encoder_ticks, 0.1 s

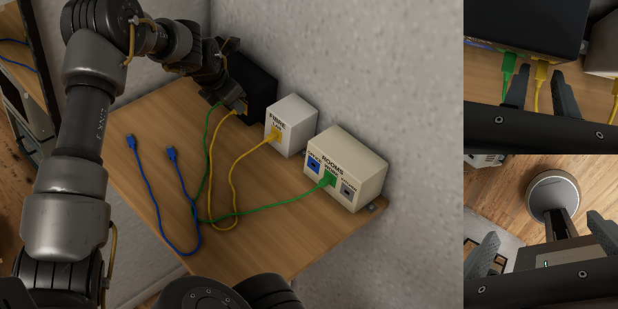R joints 154 -3 -98 101 -57 60 -151, 313 52 364, 0 0 -100, 0 -100 0, 110. L joints -7 117 -57 80 -5 16 -42, 315 864 68, 37 30 -88, 64 -77 0, 28. Torso joints 726. Camera 275 -159 1002, 2 68 -73, 100 -2 2
3805,2018,934,3201,1402,2729,324,110,1970,3383,1397,2962,1995,2229,1573,28,726

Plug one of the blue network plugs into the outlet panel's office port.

3806,2018,934,3200,1402,2730,323,110,1994,3450,1378,3049,1953,2175,1678,28,725
